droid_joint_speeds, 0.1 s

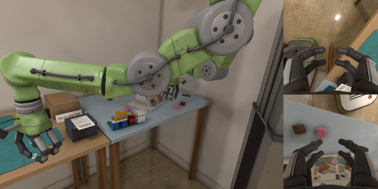R joints 43 -13 24 87 139 121 20, 331 -423 77, 1 1 -100, 25 97 2, 41, tips 18 -29 147, 18 28 147, -18 29 146, -18 -29 147. L joints 20 15 28 52 141 117 -62, 541 366 123, -1 0 -100, 100 -4 -1, 23, tips 19 19 130, 18 -20 130, -18 -19 131, -18 19 131. Torso joints 839. Base. Camera 126 629 467, 35 -88 -34, -92 -38 3

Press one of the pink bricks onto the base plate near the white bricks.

[0.28, 0.09, -0.10, -0.10, 0.06, -0.22, 0.12, 0.67, 0.000, 0.000, 0.000, 0.000, 0.000, 0.000, 0.000, 0.000, 0.000, 0.000, 0.000, 0.000, 0.00, 0.00, 0.00, 0.00, 0.00, 0.00, 0.00, 0.82, 0.000, 0.000, 0.000, 0.000, 0.000, 0.000, 0.000, 0.000, 0.000, 0.000, 0.000, 0.000, 0.000, 0.000, 0.000, 0.00]
